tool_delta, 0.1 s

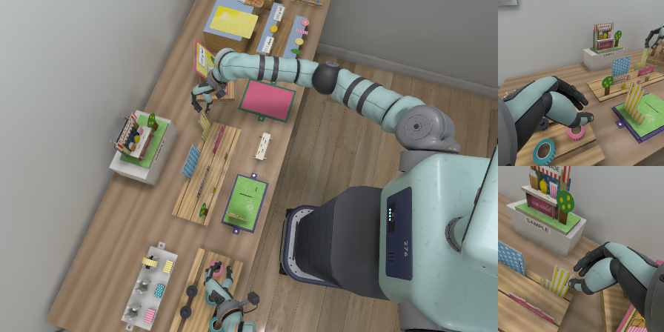R -153 862 453, -3 90 -43, -95 12 30, 15, tips 12 26 104, 18 53 106, 3 53 105. L -70 844 -48, 19 77 61, 95 0 -30, 15, tips 12 -26 105, 18 -53 105, 4 -53 105. Base. Camera 1809, 0 96 28, 100 0 0

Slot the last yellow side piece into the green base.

R505500523500500500501t500500500i500500500m500500500 L500500500500500500501t500500500i500500500m500500500 B500500500
